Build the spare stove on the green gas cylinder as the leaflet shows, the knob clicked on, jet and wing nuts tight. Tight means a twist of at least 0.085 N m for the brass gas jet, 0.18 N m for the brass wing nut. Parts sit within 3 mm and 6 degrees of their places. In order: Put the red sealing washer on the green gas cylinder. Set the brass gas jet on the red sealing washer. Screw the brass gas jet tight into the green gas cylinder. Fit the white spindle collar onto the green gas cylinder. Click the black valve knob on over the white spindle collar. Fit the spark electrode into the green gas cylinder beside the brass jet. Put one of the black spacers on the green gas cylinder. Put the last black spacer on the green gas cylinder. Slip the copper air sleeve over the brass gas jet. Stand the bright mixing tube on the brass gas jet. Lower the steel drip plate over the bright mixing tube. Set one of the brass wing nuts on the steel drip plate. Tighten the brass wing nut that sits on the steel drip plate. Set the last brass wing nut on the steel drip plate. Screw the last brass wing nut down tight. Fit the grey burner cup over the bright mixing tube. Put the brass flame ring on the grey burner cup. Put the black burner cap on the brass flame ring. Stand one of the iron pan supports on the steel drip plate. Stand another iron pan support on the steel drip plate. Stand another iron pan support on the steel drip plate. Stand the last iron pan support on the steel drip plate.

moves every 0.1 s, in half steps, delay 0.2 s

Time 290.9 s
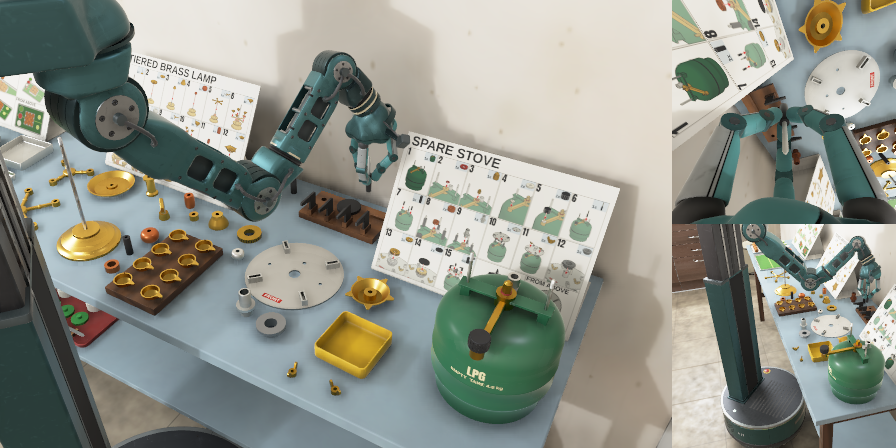C536 R518674527500600500401500489007t500488652i510506652m490506652e462658491

R569474406500520500500
R570478404500518500500
R570480404498518500500
R570482404498516500500
R569484406500516500500
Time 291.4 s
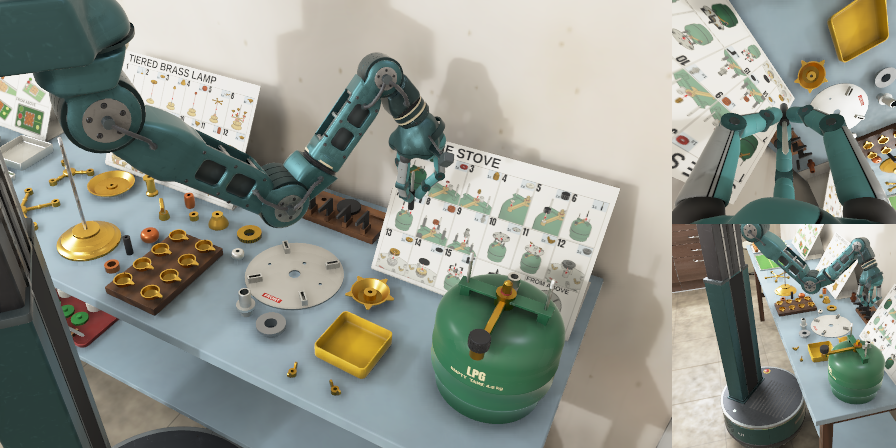C536 R537667501500600500400500508007t500488652i510506652m490506652e475654481

R569486406500514500500
R568486403500514498500
R568486403500514498500
R563488409498512498500
R558490416498510498500
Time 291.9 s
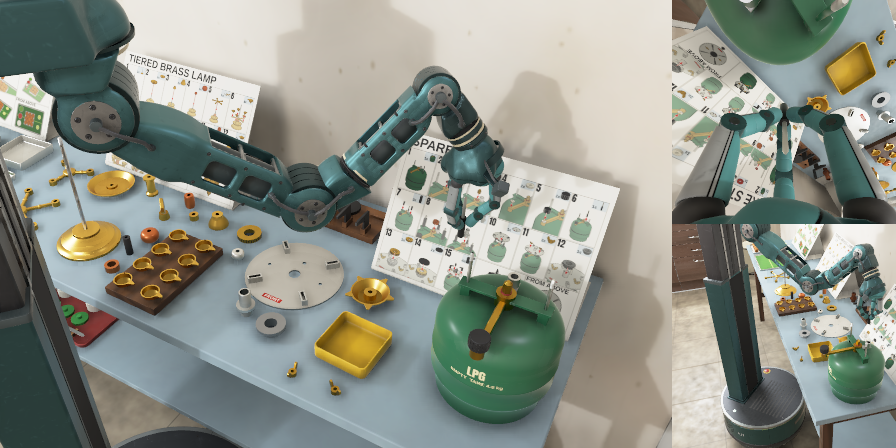C536 R556663474499600500403499523007t500488652i510506652m490506652e487646468

R548490426500508498500
R540492437500508498500
R532496452500506498500
R522496465498504500500
R511498481498504500500
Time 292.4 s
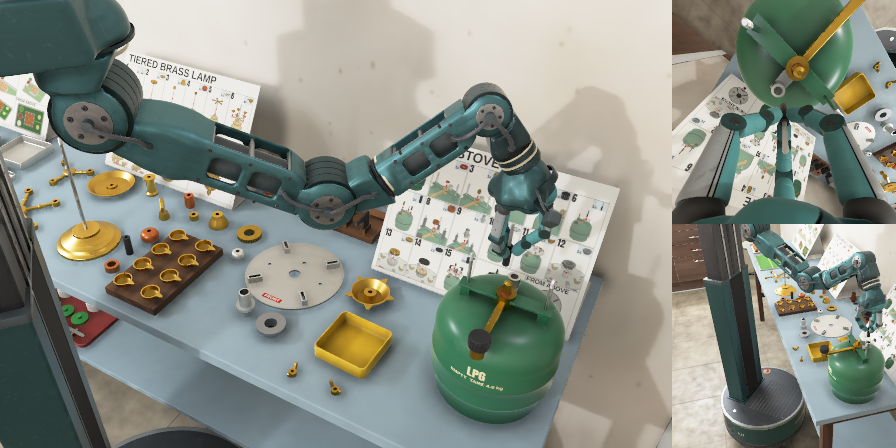C536 R570661454499600500405499531007t500488652i510506652m490506652e495636456

R505500495
R500500500500500498500
hold
hold
hold
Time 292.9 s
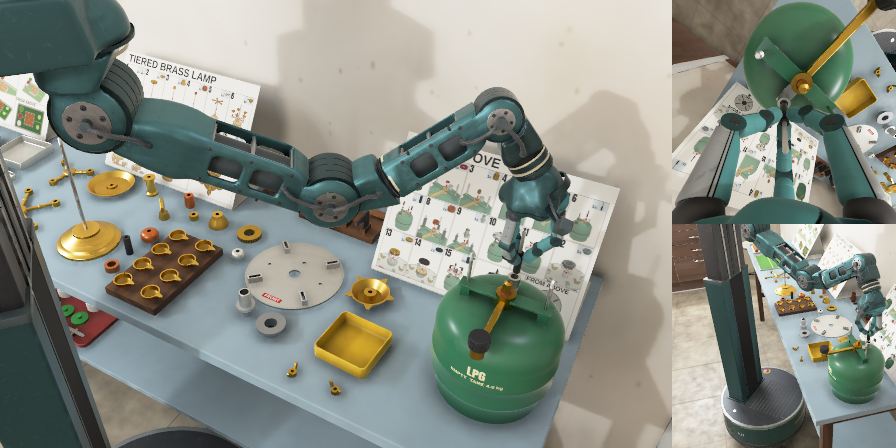C536 R572660450500600500406500533007t500488652i510506652m490506652e497633453

R502504500501500504500
R502510502503500507500
R502516502
R500520500
hold
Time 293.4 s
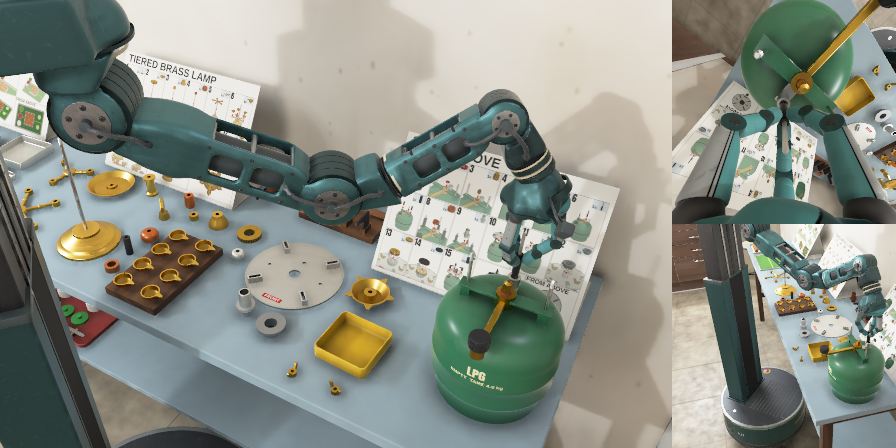C536 R572662450497600501406497533007t500488652i510506652m490506652e498632453

R500504500
R500500500
hold
R500500500
R500508500
R500514500
R500516500
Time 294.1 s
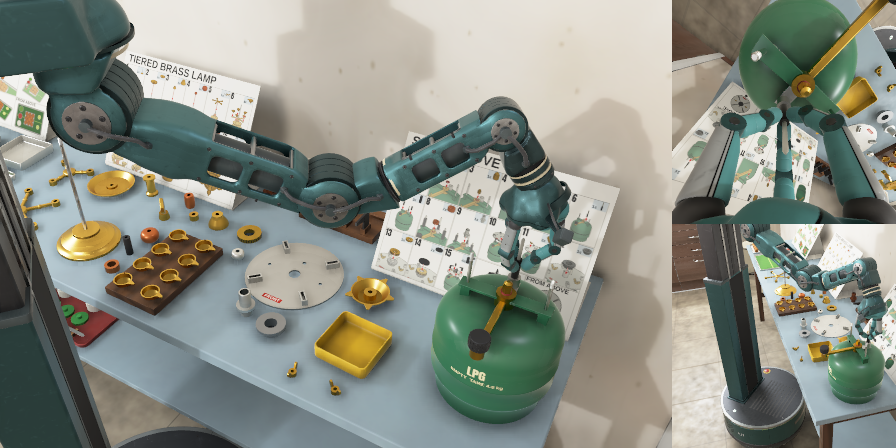C536 R572664450497600501406497533007t500488652i510506652m490506652e497633453

R500512500
R500508500
hold
hold
hold
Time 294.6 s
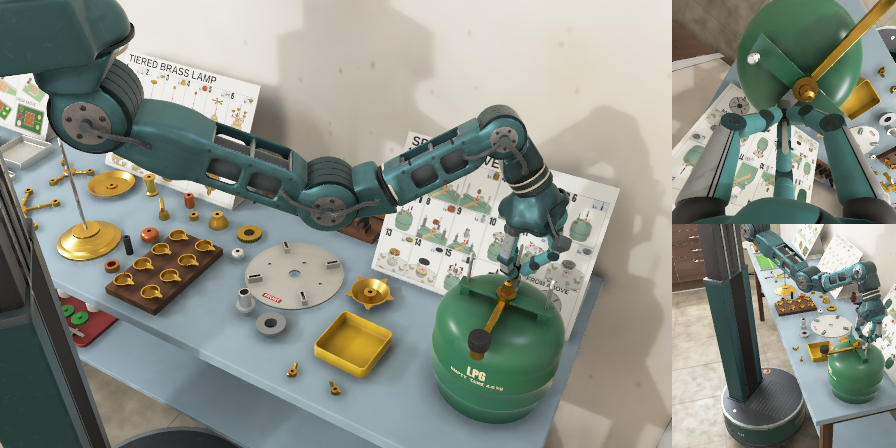C536 R572667450497600501406497533007t500488652i510506652m490506652e496634453

hold
Rt500503499i495497498m505497497
Rt500499500i499500500m501500500
Ri501500500m499500500
R500500500t500498500i501501500m499501500
Rt500498500i502501500m498501500
Rt500497500i503501500m498501500
Rt500498500m498501500
Rm498501500
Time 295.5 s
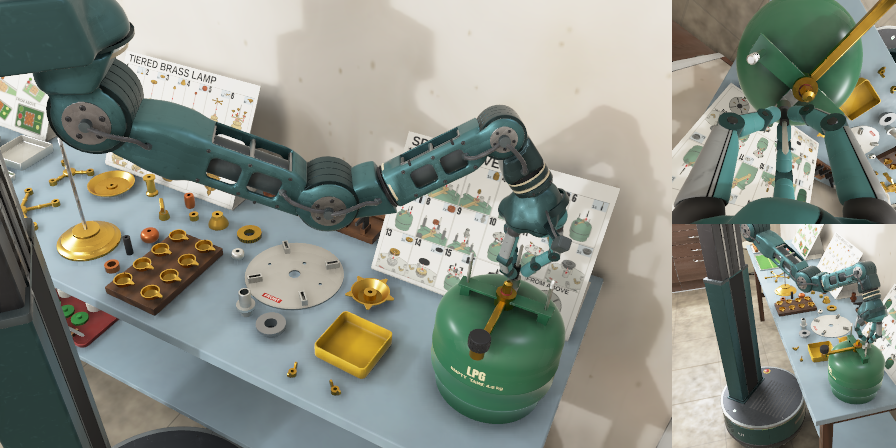C536 R572667450497600501406497533011t500486652i512507653m488507653e496634453

Rt500499500
hold
R500492500
R500478500
R500460500
R500448500
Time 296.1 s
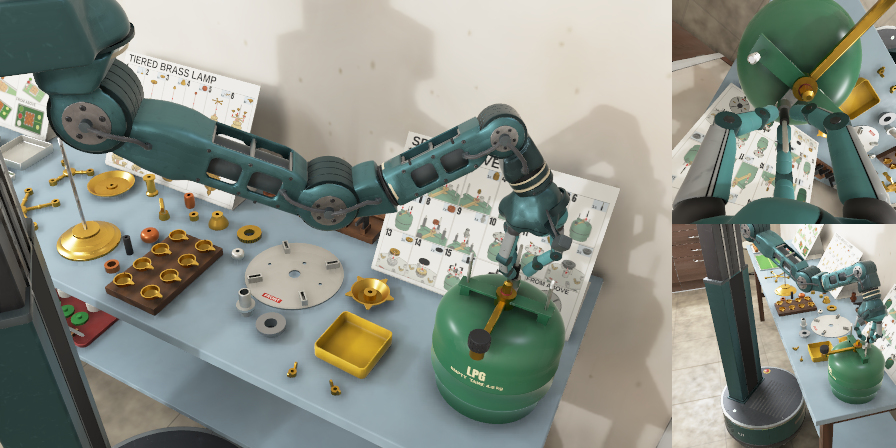C536 R572666450497600501406497533017t500483652i514508653m485508653e496634453

R500444500
R500448500
R500462500
hold
hold
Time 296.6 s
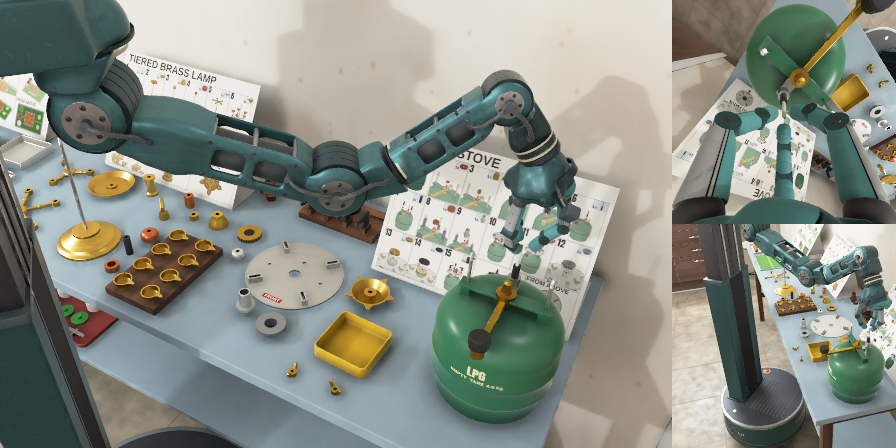C536 R572653450497600501406497533017t500483652i514508653m485508653e499627453

R500500500
hold
R494496513500498500500t500494501i505503500m495503500
R487492532500492500500
R477492557500488500500t500496500
R466496576500486500500
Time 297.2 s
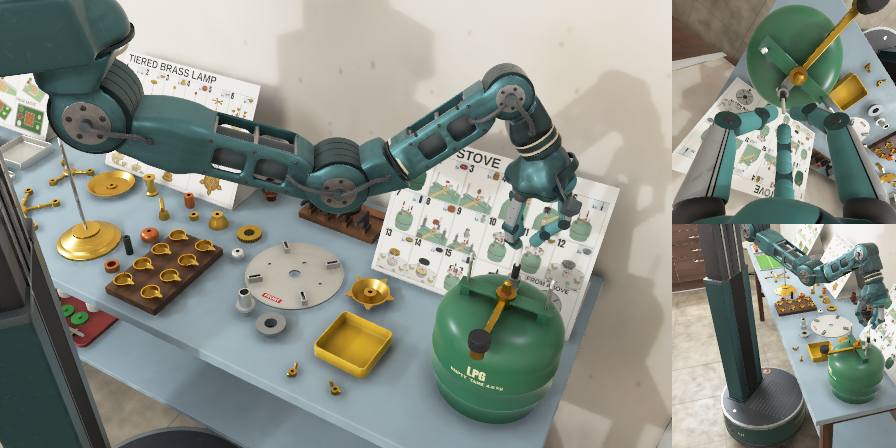C536 R572652451497600501405497532018t500482652i515509653m485509653e500626454

R454506590500486500500
R442518598500484500500
R433526603500484500500
R430532600500484500500
R428538598500484500500
